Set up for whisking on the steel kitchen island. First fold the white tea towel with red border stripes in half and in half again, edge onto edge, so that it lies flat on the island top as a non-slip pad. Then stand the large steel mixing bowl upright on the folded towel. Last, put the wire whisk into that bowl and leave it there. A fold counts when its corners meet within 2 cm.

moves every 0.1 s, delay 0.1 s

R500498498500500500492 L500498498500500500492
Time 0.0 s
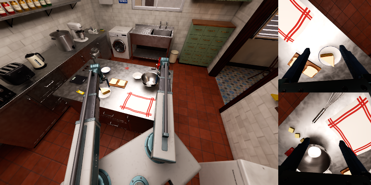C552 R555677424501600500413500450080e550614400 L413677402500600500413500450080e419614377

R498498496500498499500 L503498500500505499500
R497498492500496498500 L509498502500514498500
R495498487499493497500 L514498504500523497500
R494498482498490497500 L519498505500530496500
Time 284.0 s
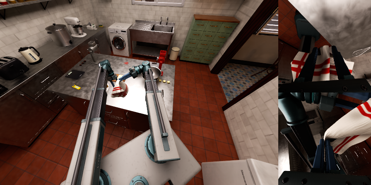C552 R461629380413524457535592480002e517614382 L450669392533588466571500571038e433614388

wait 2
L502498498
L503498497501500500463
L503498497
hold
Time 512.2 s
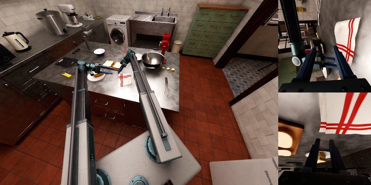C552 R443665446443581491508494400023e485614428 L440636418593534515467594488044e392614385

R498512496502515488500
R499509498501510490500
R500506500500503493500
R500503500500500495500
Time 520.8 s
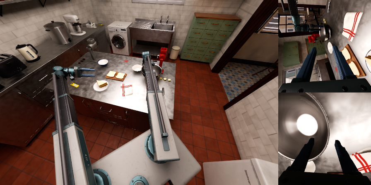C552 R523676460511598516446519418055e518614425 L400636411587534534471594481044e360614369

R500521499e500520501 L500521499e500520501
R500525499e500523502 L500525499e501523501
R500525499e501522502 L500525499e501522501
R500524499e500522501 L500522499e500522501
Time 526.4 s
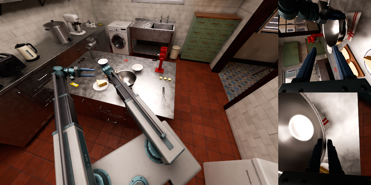C552 R445676405511598516446520418013e453614374 L400636411587534534471594481044e360614369

hold
R501498499 L501498499
R501502499e500505501 L501503499e500505501
R501510499e500513501 L501511499e500513501
R501518500e500519502 L501519499e500519501
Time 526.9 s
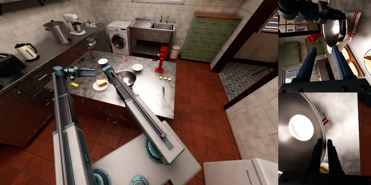C552 R445676405511598516446520418013e453615374 L400636411587534534471594481044e360615369

R501522500e499522502 L501522499e500522500
R501520499e499523501 L500520499e499523500
R501513499e499516500 L500513498e499516500
R500504499e499507501 Le499507500
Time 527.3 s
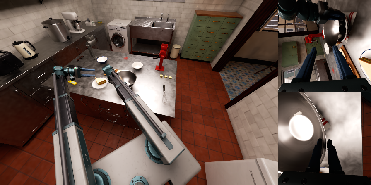C552 R445676405511598516446520418013e453614374 L400636411587534534471594481044e360614368

L501498499
hold
hold
hold
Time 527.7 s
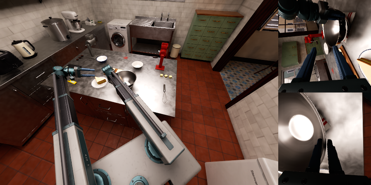C552 R445676405511598517446520418013e452614374 L400636411587534534471594481044e360614369

R501499499500500500532
hold
hold
hold
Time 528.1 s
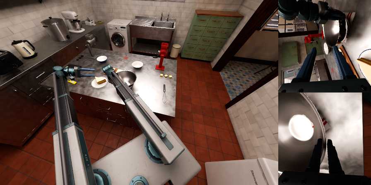C552 R445676405511598516446519418013e453614375 L400636411587534534471594481044e360614369

hold
hold
hold
hold
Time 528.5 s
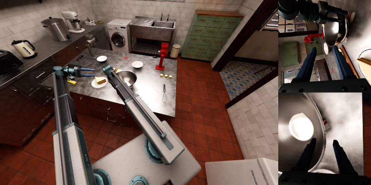C552 R445676405511598516446520418045e453614374 L400636411587534534471594481044e360614369

hold
hold
hold
hold
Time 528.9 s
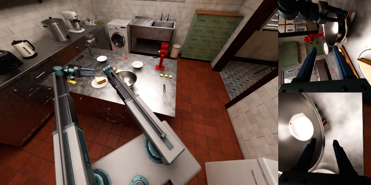C552 R445676405511598516446520418045e453614374 L400636411587534534471594481044e360614369

R501496499 L501495499
R501489499e500491501 L501488499e500491500
R500480499e499483501 L501480499e499483500
R500474499e499478501 L501474498e499478500
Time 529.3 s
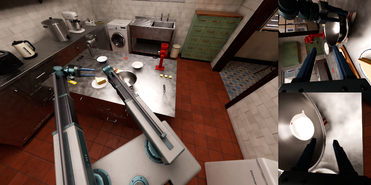C552 R445676405511598516446520418045e453614374 L400636411588534534471594481044e360614369

R501472499e499477501 L500472499e499477500
R501475499e500478502 L500475499e499478501
R500481500e500483502 L501482499e500483501
L501491499
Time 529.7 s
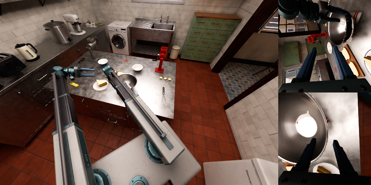C552 R445676405511598517446520418045e452614374 L400636411587534534471594481044e360614369

hold
hold
hold
R503498499500501501504
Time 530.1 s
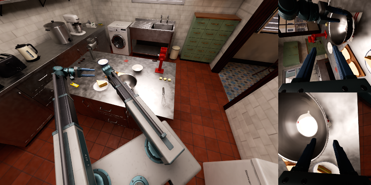C552 R445676406511598516446520418045e452614375 L400636411588534534471594481044e360614369

R515499499499504501500
R530499500498508502500
R544500501497511503500
R553500501496514504500
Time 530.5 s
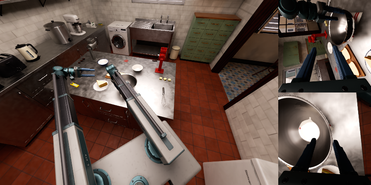C552 R457676406510599513437516424045e463614376 L400636411588534534471594481044e360614369

R557500502496515504500
R557499502496515503500
R557499501496515503500
R557499501495515502500
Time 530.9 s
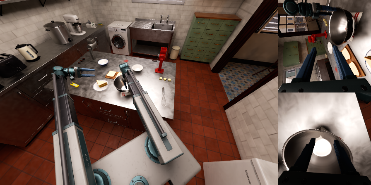C552 R481677407506600504421508439049e486614380 L400636411588534534471594481044e360614369

R557498502495515502500
R556498502495515502500
R557498501495515501500
R557498501495515501500
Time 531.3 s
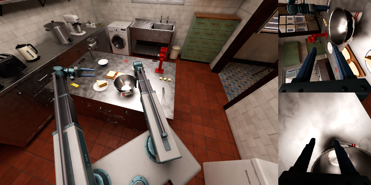C552 R506677408503600495409501459049e508614386 L400636411587534534471594481044e360614369

R557498502495516500500
R557498502495516500500
R556497501495515500500
R556497501495515500500
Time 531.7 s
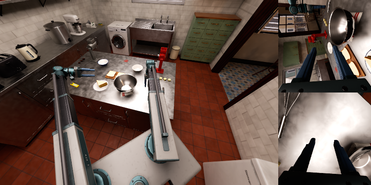C552 R530676409500599488402497481049e530614391 L400636411587534534471594481044e360614369

R556497501494514499500
R557497502494515499500
R557496502494515498500
R555496501494514498500
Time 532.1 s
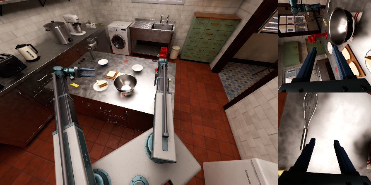C552 R555675410497598479400498504049e552614398 L400636411587534534471594481044e359614369

R544496500495511499500
R531497500497508499500
R516498499498504499500
R505498499
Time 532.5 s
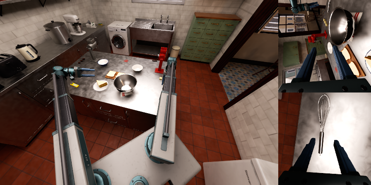C552 R569675410495597475401499517049e565614402 L400636411587534534471594481044e359614369

R500498499500500499500
hold
R500499499
R500502499e500504500 L500502499e500504500
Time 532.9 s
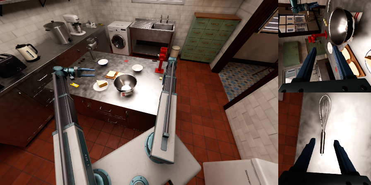C552 R569675410496597475401500517049e565614402 L400636411587534534471594481044e359614369

R500508499e500510500 L500508499e500510500
R499515499e500517500 L500515499e500517500
R499521499e499520499 L500520498e500520500
R500526499e499522497 L500525498e501522500
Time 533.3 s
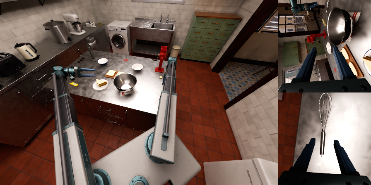C552 R569675410496597475401500517049e565614402 L400636411587534534471594481044e360614369

R500527499e500522497 L500526498e501522501
R500526498e500522498 L500525499e501522501
R500527498e500522499 L500524499e500522501
R500526499e500522500 L500522499e500522501
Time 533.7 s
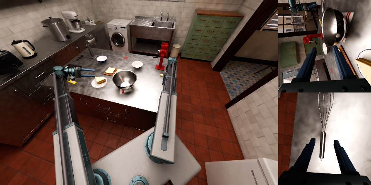C552 R569675410496597476401500517049e565614401 L400637411587536534469593480044e360614369

R500526499e500522501 L500522498e500522500
R500526499e500522500 L499522498e499522500
R500526499e500522500 L499523499e500522501
R500525499e500522500 L500522499e500522501
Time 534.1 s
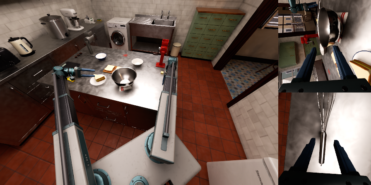C552 R569675410496597476401500517049e565614401 L400637411587536534469593481044e360614369

R500525499e500522500 L500522499e500522500
R500522499e500522501 L500519498e499522500
R500516499e500519503 L500513499e499519500
R500507499e500510502 L500506499e499510500
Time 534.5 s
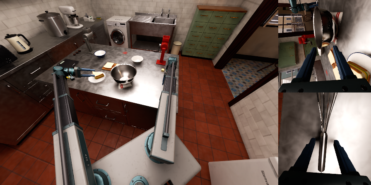C552 R569675410496597475401500517049e565614402 L400636411587534534471594481044e360614369

hold
hold
R499498499500500500460
R499498499500500500460
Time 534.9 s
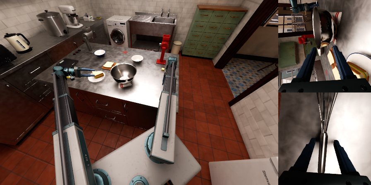C552 R569675410496597474401500517049e565614402 L400636411587534534471594481044e360614369

R500499499500500500460
hold
hold
hold
R500499499500500500460
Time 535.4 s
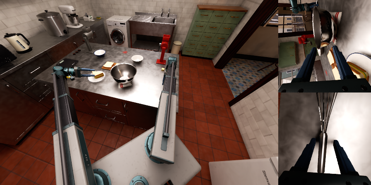C552 R569675410496597474401500517033e565614402 L400636411587534534471594481044e360614369

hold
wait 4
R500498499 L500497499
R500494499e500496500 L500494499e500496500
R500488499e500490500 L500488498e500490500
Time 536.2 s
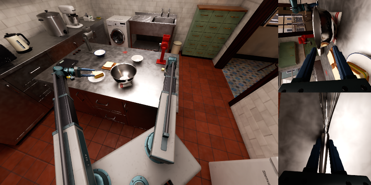C552 R569675410496597474401500517019e565614402 L400636411587534534471594481044e360614369

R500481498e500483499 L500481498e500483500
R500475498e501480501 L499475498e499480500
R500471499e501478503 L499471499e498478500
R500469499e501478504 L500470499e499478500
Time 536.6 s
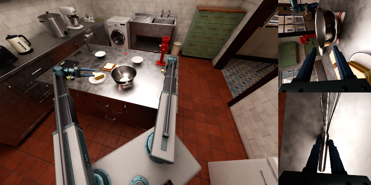C552 R569675410495596474401500517020e565613403 L400635411588534534471594481044e359613369

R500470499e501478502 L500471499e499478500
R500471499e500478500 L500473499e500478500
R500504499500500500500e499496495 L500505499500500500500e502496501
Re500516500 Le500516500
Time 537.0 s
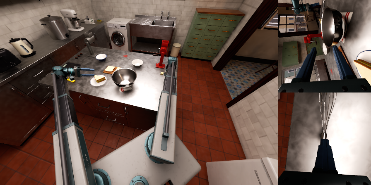C552 R569674410495596473401500517000e565615402 L400635411588533535472594481044e359615369

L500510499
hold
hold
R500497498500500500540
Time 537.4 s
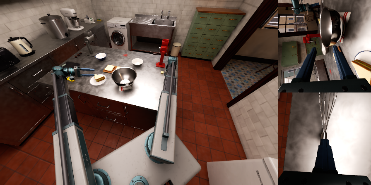C552 R569674410495596473401500517000e565614403 L400635411588533535472594482044e359614369

R500498499500500500540
R500498499501500500540
R500498499501500500540
R500498499500500500537
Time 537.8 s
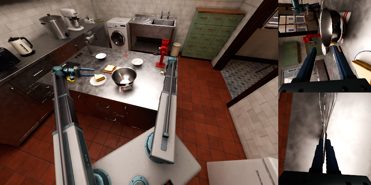C552 R569674410495596473401500517020e565614403 L400635411588533535472594482044e359614369

hold
hold
hold
hold
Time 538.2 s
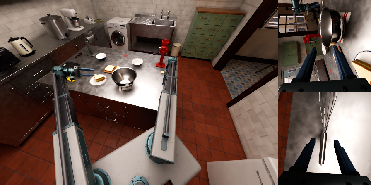C552 R569674410495596473401500517050e565614403 L400635411588533535472594482044e359614369

hold
R500499498 L500499499
R500505498e499507500 L500505499e500507500
R500513499e499515500 L500513499e500515500
R500521499e499520499 L500521499e500520500
R499524499e499522498 L500523499e500522500
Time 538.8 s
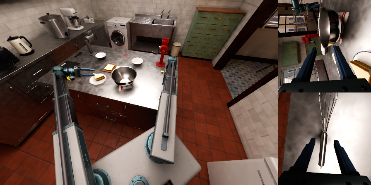C552 R569674410495596473401500517050e565614403 L400635411588533535472594481044e359614369

R500523499e499523499 L500522498e500523500
R500517499e500519502 L500517498e499519500
R500508499e500510501 Le499510500
L499500499
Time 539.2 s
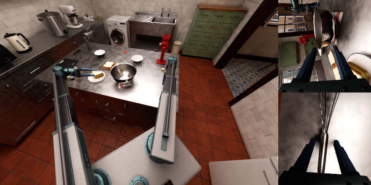C552 R569674410495596473401500517050e565614403 L400635411588533535472594482044e359614368

hold
R500498499
hold
R500499499500500500460
R500499499500500500460
R500498499500500500460
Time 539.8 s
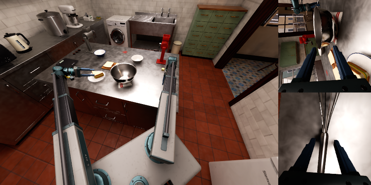C552 R569674410495596473401500517050e565614403 L400635411588533535472594482044e359614369

hold
hold
R500498499501500500461
hold
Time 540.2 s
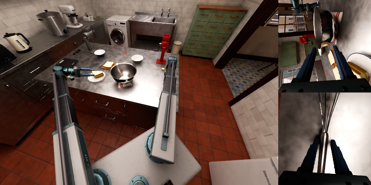C552 R569674410495596472401500517019e565614403 L400635411588533535472594482044e359614369

hold
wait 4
R500497499 L501497499
R500493499e499495500 L501494499e500495500
R500487498e499489501 L500487498e500489500
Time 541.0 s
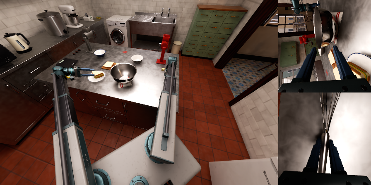C552 R569675410495596473401500517019e565614403 L400635411588533535472594482044e359614369

R500481498e499483501 L499481498e499483500
R500475499e500480503 L499475498e499480500
R500470499e500478505 L500471499e499478500
R500469499500500500500e500478505 L500470499e499478500
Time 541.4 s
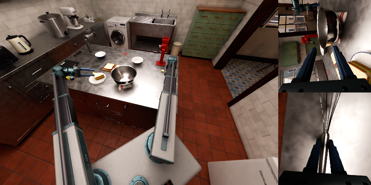C552 R569674410495596472401500517019e565614403 L400634411588532535473595482044e359614369

R500469499e500478504 L500471499e499478500
R500470499e500478502 L500473499e500478500
R500470499e500478501 L500473498e500478500
R500471499e499478501 L500474498e500478500
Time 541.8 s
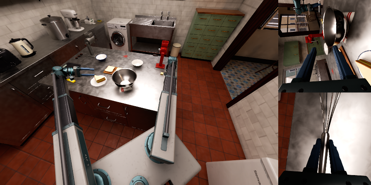C552 R569674410495596471401500517019e565614404 L400634411588531535474595482044e359614368

R500470499e499478501 L500474499e500478500
R499470499e500478501 L500473499e500478501
R499471499e499478501 L500474499e500478500
R500470498e500478501 L500473498e499478500
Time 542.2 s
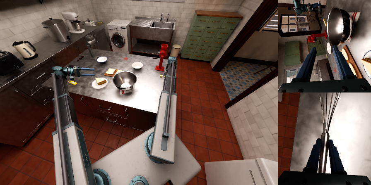C552 R569674410495596472401500517019e565614404 L400634411588531535474595482044e359614368

R500470498e500478501 L500474498e500478500
R500473499e500478500 L500476498e500478500
R500477499e499478498 L500480499e501478501
R500484499e499485498 L500486499e500485501
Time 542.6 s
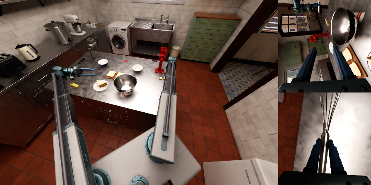C552 R569674410495596473401500517019e565615403 L400635411588533535472594482044e359615369

hold
hold
hold
hold
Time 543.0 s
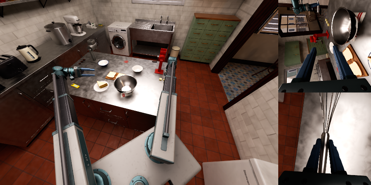C552 R569674410495596473401500517019e565614403 L400635411588533535472594482044e359614369

R498498498500501500500
R486498500500508500500
R471498503500516500500
R457498506500524500500
R448498507500530500500
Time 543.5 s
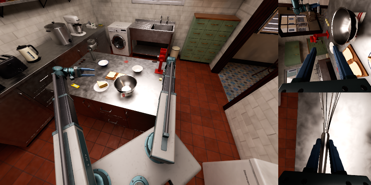C552 R561674411491596474405500533019e558614403 L400635411588533535472594482044e359614369

R444498508500531500500
R444498508500532501500
R445497508500532501500
R445498508500532501500
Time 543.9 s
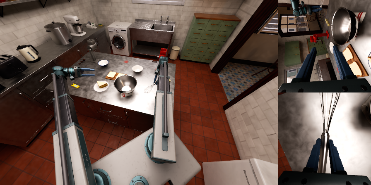C552 R537674415480596481430500572019e544614402 L400635411588533535472594482044e359614369

R444498508500532500500
R445498508500532500500
R445498508500532501500
R446498508500532501500
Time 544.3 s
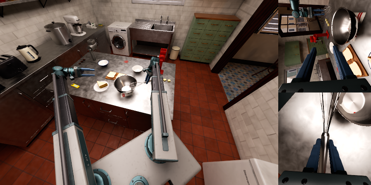C552 R510675420474596494477500597019e526614399 L400635411588533535472594482044e359614369

R448499508500531498500
R450501508500529495500
R460504505498523486500
R472505503496516477500
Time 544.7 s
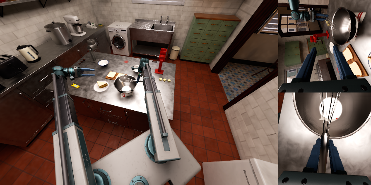C552 R491675423479598503514500599019e504614397 L400635411588533535472594482044e359614369

R486501502494508471500
R496494500493503471500
R500490499494501476500
R501489499496500482500
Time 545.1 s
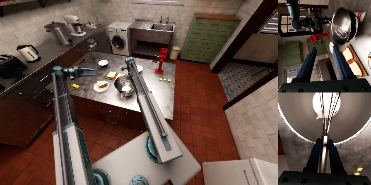C552 R486676424520598495525500597019e479614404 L400635411588533535472594482044e360614368

R501492498
R501496499499500497500
R501497499
hold
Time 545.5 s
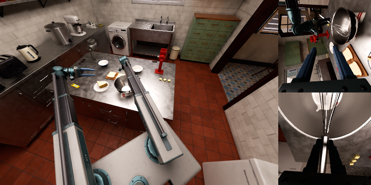C552 R486673424532594492525500597019e475614406 L400635411588533535472594482044e360614368

R500499499 L500499499
R500503499e500505500 L500503499e499505501
R500511499e500513500 L500511499e499513501
R500519499e501519500 L500519499e500519501
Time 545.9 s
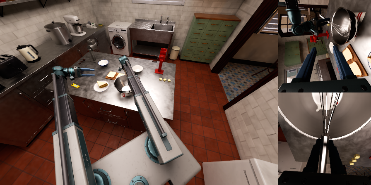C552 R486673424532594492525500597019e475615406 L400635411588533535472594482044e359615369

R500523499e501523500 L501523499e500523501
R501523499e501522500 L501522499e500522501
R501518499e499521501 L501518499e500521501
R500510499e499512501 L500510499e499512500
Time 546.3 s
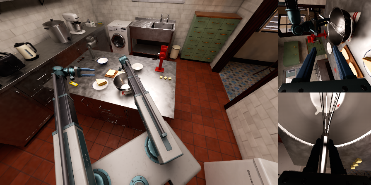C552 R486674424531595492525500597019e475615406 L400635411588533535472594482044e360615369

hold
L500497498
hold
hold
